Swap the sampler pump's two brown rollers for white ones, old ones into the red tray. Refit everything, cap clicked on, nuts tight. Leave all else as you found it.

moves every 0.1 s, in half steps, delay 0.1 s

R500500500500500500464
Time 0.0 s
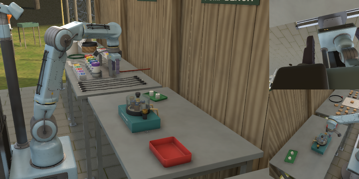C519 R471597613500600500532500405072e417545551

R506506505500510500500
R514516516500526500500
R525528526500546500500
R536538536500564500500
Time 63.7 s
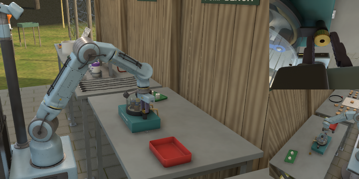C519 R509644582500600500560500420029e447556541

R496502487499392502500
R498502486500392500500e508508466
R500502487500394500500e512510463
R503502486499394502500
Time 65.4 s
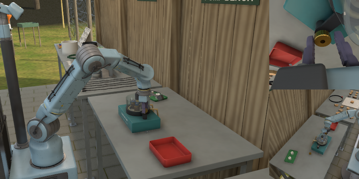C519 R511644575500600500530500595036e454562525

R487500503501584498500
R489500508501598498500
R491500513500604500500
R493500514500604500500
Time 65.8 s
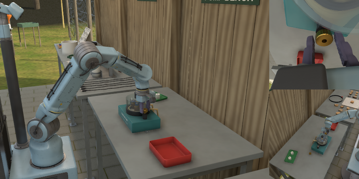C519 R508644576500600500578500562036e451559528

R496498516500608500500
R498498517499606497500
R504500515499606497500
R504500513500608500500
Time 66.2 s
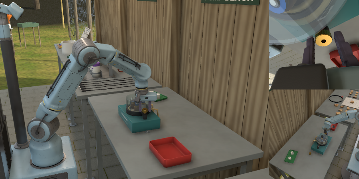C519 R508644579500600500599500488036e448557536

R509500513500608500500
R512500513500608500500e502502523
R513500511500610500500
R515500505500612500500
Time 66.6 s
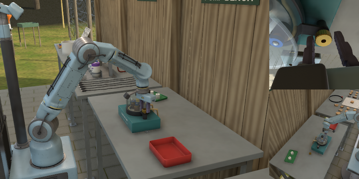C519 R509644582500600500559500419036e447557542

R516498504500610500500
R516500499500612500500
R518502496500612500500
R515500492500612500500
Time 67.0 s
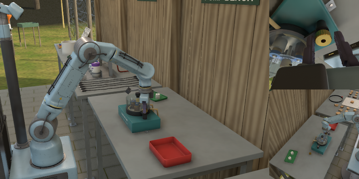C519 R513644583500600500479500402036e447557548

R513500488500612500500
R511498487500614500500
R509500487500612500500e496500513
R504500484500612500500e494498513
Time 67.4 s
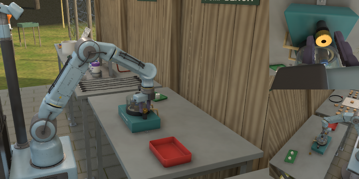C519 R516644581500600500413500451036e447557553

R499500484500612500500e490496515
R496500485500614500500
R495500484500614500500
R493500487500600500500
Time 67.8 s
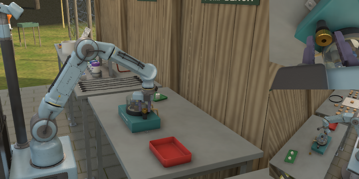C519 R516644577500600500406500533036e445557556

R491500496500572500500
R492500498500544500485
R496498500500520500500
hold
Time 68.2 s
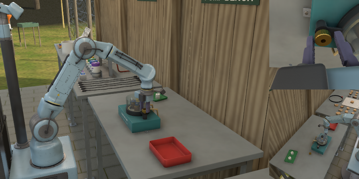C519 R514644576500600500439500579034e442556559

hold
hold
hold
hold
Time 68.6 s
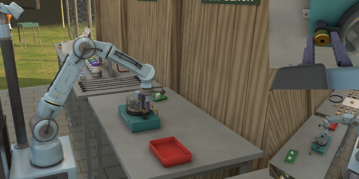C519 R514644576500600500441500580029e442556560

hold
R505500503501468498500
R507500504501434498500
R507500508500408500500
R508500511498394499500
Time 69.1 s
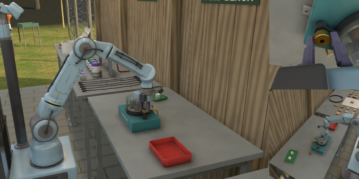C519 R515644577500600500418500558029e443556558

R504500513498388499500
R503500513500390500500e513502475
R498500513500388500500e512502472
R496498512500388500500
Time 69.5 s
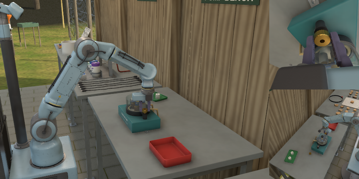C519 R515644580500600500402500479029e446557554

R493498510500386500500
R491498509500388500500
R488498505500388500500
R487498503500388500500
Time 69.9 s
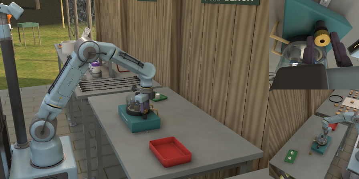C519 R513644582500600500452500412029e447557550

R487498500500388500500
R486498497500388500500
R487498496500388500500e502498470
R488498492500392500500e503500468
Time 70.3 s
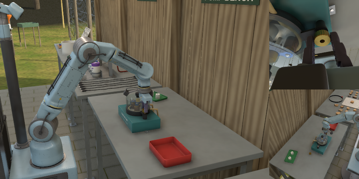C519 R511644582500600500533500406029e447557545

R489498490500392500500e502500470
R493498487500392500500e504502470
R494498486499392502500e505502471
R496498485500392500500e506504470
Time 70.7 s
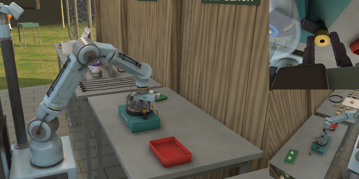C519 R508644580500600500592500460029e448557538

R499498484500396500500e508506470
R503498486500394500500e511508470
R504500487500392500500e513510469
R506500487499394502500e515512470
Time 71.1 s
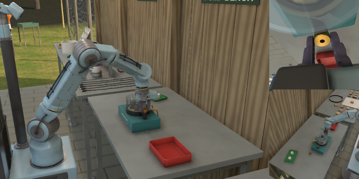C519 R508643577500600500592500538029e449558532

R510500489499396502500e516516472
R511500492500406500500e517516475
R507500495500428500500
R506500496500454500500
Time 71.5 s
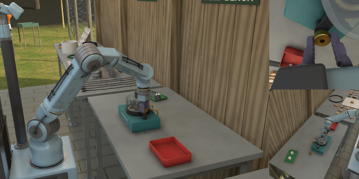C519 R510643576500600500543500590029e453561526

R503500499500478500500
hold
hold
R500480500500502500500
